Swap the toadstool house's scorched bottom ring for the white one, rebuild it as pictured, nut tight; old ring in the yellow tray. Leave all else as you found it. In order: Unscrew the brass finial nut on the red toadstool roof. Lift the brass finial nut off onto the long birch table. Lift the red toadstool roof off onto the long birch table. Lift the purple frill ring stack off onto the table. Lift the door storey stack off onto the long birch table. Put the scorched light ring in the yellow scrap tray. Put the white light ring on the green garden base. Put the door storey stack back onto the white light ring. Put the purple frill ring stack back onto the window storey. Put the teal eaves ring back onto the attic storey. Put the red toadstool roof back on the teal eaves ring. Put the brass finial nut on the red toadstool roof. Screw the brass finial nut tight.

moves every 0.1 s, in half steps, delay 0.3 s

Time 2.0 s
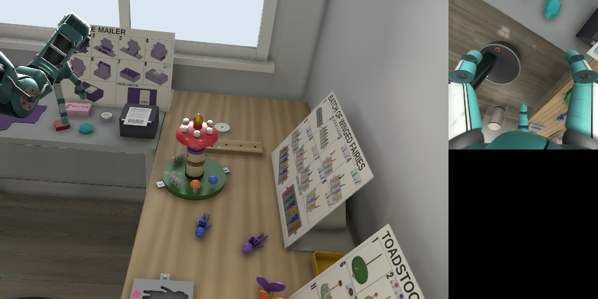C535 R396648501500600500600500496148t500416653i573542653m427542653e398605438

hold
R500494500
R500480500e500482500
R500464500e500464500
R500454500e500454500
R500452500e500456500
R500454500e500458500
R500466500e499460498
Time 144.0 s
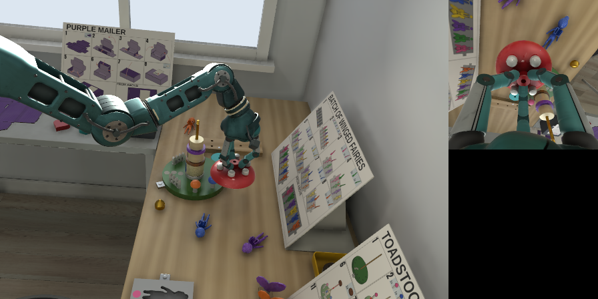C535 R525657458499600500402499521019t500483652i515509652m483510652e451613432

R503562497t499524486i468486476
R501542502t499524486i468486476
R498526501t499524486i468486476
R498510501t499524486i468486476
R500500500500500500500t499524486i468486476m533481475
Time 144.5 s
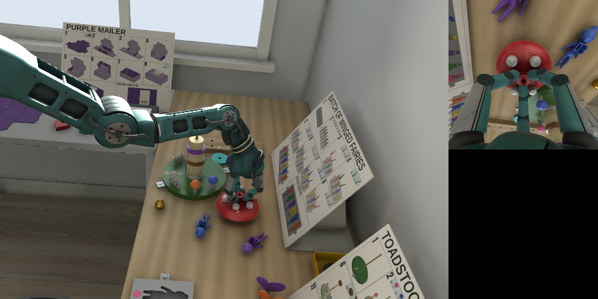C535 R530681453500600500403500525019t500483652i515509652m483510652e454611430

Rt499524486i468486476
Rt499524486i468486476
R500500500t499518491i475489484m526485483
R500500500500502500500t500506498i491496496m510495496
Rt500499500i500500501m499500500
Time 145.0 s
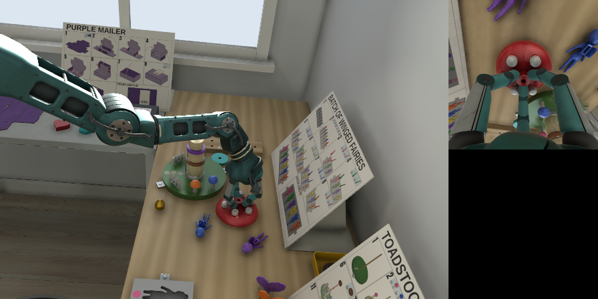C535 R530683453500600500403500525019t500483652i515509652m483510652e454611430

Rt500499500i501500500
R500498500500496500500t500499499i501500499m499501499
R500486500t500499499i501501499m499501499
R499468498500500500500t500494499i504502499m496503499
R498450491500502500500t500488500i510506500m490506500
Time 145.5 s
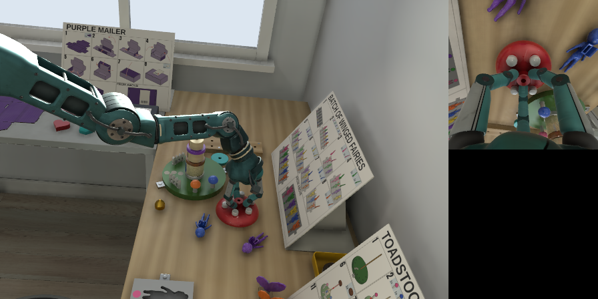C535 R530683453500600501403500526024t500481653i517510653m481511653e454610430

R498440481500504500500t500484501i514508501m487508501
R497448474500510500500t500483501i515509501m485508501
R498460466498518501500t500483500i515509500m485509500
R497458449498526501500t500483500i516509500m485509500
R497446433500530500500t500483500i516509500m484509500
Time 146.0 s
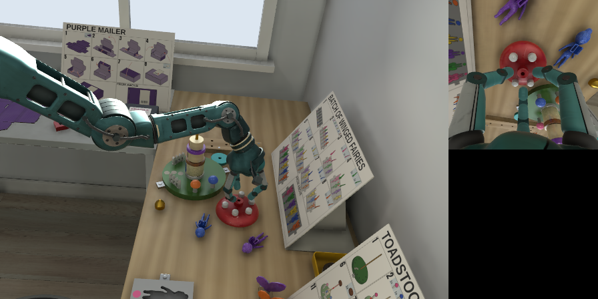C535 R530671451501600501404501527051t500466652i529517653m470517653e452614428

R495440421501534502500t500483500i516509500m484509500
R494438417500534503500t500483500i516509500m484509500
R494438417498534501500t500486499i513507499m488507499
R495438419498534501500
R495438419498534501500t500496500
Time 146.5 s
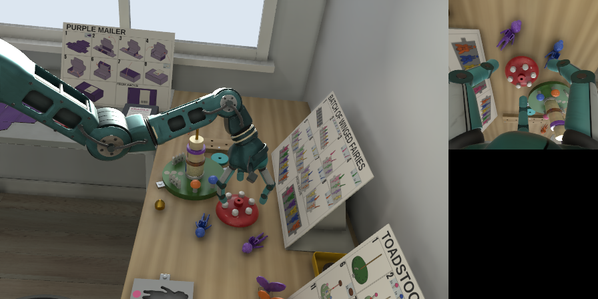C535 R528658434501600501414500551106t500438653i553530653m446531653e452616421

R495438419498534501500
R495438419498534501500
R496440423498532501500
R497452440501526502500
R497468458501518502500
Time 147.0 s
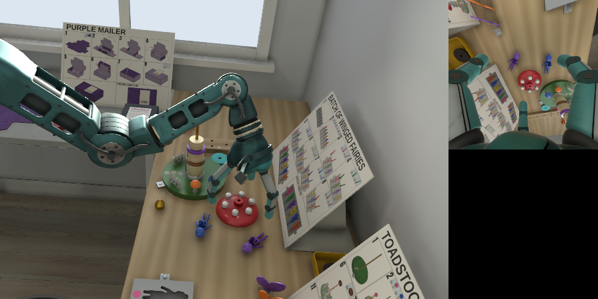C535 R527641412501600500435500576129t500427653i563536652m437536652e457613414

R498484478498510501500
hold
hold
R501500502
hold
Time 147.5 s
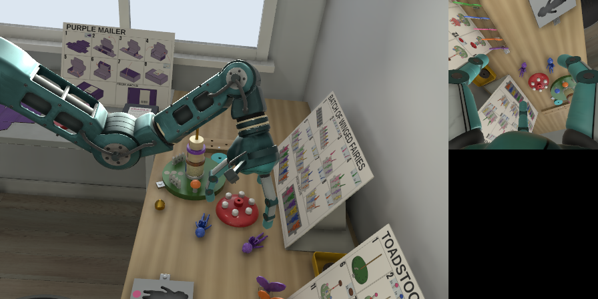C535 R526632400500600500449500586129t500427653i563536652m437536652e461609410

B503500506
B507500516
B513500528
R502502506 B518501540
B523501550
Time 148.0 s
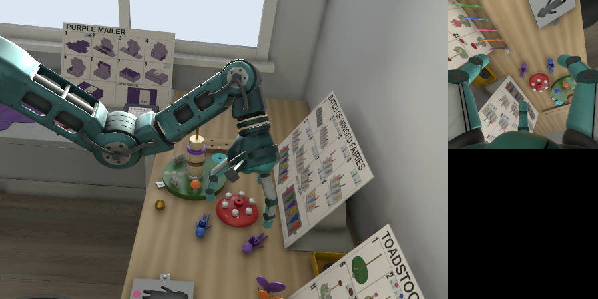C535 R526632402500600500448500586129t500427653i563536652m437536652e462609412

B527501558
B530502565
R500500503 B533502572
B535502575
B536503578
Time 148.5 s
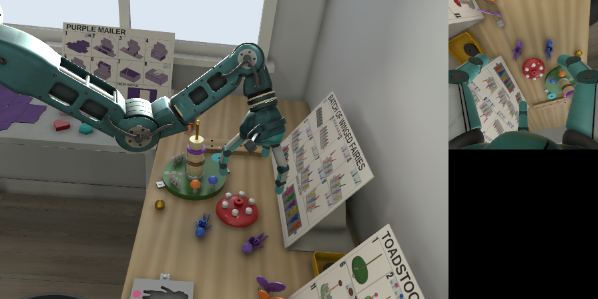C535 R534632433500600500434500575129t500427653i563536652m437536652e469609433

R500500503500498500500 B536503580
B536503577
B535503573
B533502570
B530502563
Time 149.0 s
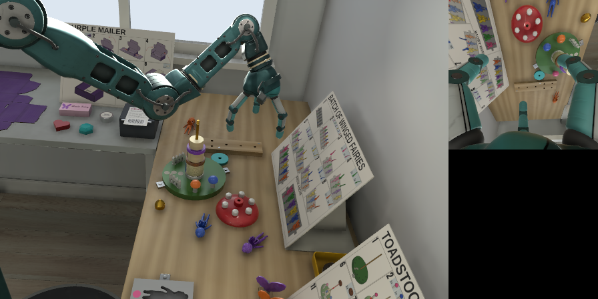C535 R535632480500600500416500555129t500427653i563536652m437536652e472609460

R500500497 B526502557
B522501548
B517501537
B512501527
R502498496 B507501516
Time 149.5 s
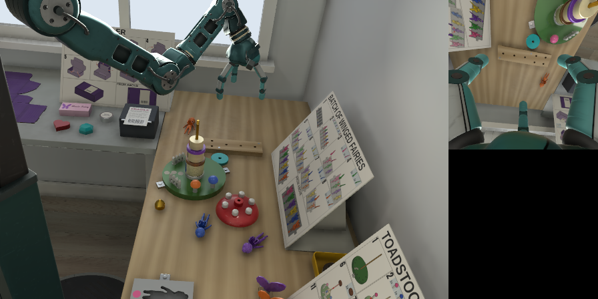C535 R523632528500600500405500530129t500427653i563536652m437536652e467609493

R503498495500502500500
R502498496
hold
hold
hold
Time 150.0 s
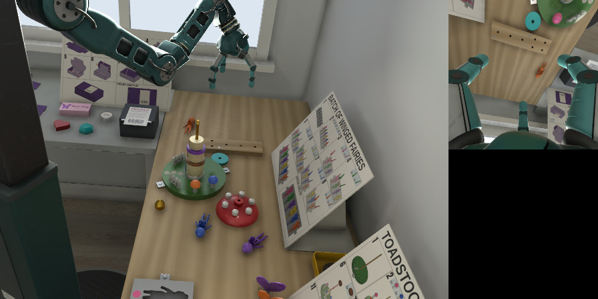C535 R518632539500600500403500524129t500427653i563536652m437536652e466609499

R501520494502504499500 B500500500
R501540486503506495500
R503564475506510492500
R502582467508514491500
R502594465510516490500
